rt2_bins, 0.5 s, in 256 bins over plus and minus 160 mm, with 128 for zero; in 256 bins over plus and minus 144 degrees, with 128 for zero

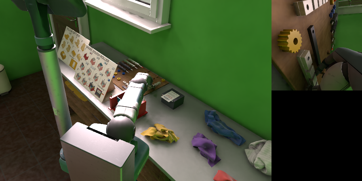R 867 188 884, 58 -38 -72, 54 84 -1, 15, tips 15 26 124, 15 68 126, 7 43 74. Base. Camera -478 -322 1890, 72 35 -59, 45 -89 2

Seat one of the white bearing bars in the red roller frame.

0 128 128 127 128 128 128 238 128 132 128 128 124 128 128 128 128 128 128 128
